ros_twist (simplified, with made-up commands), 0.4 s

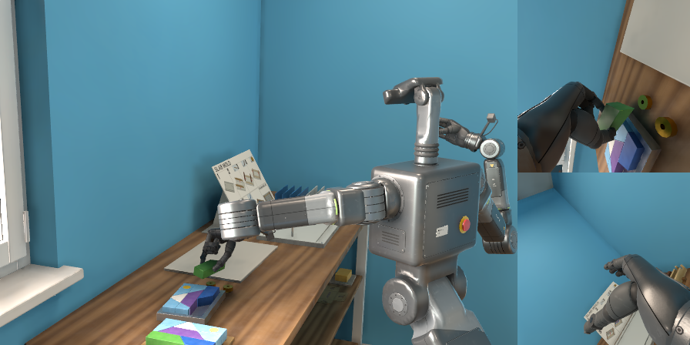R 283 -399 460, 63 77 8, 73 -62 29, 96, tips 15 -12 123, 21 106 124, 4 106 125, -13 107 122, -28 104 102. L 427 421 91, -6 63 -77, -95 -27 -15, 19, tips 16 -22 124, 15 -68 125, 6 -45 63, -10 -42 56, -22 -42 51. Base. Camera -971 1384 736, 76 -62 -21, -63 -78 2

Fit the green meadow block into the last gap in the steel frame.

right_twist: {linear: {x: -0.001, y: 0.001, z: 0.000}, angular: {x: 0.00, y: 0.00, z: 0.00}}
right_gripper: {position: 0.096}
right_thumb: {thumb_x: 0.000, thumb_y: 0.000, thumb_z: 0.000}
right_index: {index_x: 0.000, index_y: 0.000, index_z: 0.000}
right_middle: {middle_x: 0.000, middle_y: 0.000, middle_z: 0.000}
right_ring: {ring_x: 0.000, ring_y: 0.000, ring_z: 0.000}
right_little: {little_x: 0.000, little_y: 0.000, little_z: 0.000}
left_twist: {linear: {x: -0.176, y: 0.153, z: -0.009}, angular: {x: 0.06, y: -0.14, z: 0.57}}
left_gripper: {position: 0.004}
left_thumb: {thumb_x: 0.000, thumb_y: 0.000, thumb_z: 0.000}
left_index: {index_x: 0.000, index_y: 0.000, index_z: 0.000}
left_middle: {middle_x: 0.000, middle_y: 0.000, middle_z: 0.000}
left_ring: {ring_x: 0.000, ring_y: 0.000, ring_z: 0.000}
left_little: {little_x: 0.000, little_y: 0.000, little_z: 0.000}
cmd_vel: {linear: {x: 0.000, y: 0.000}, angular: {z: 0.000}}
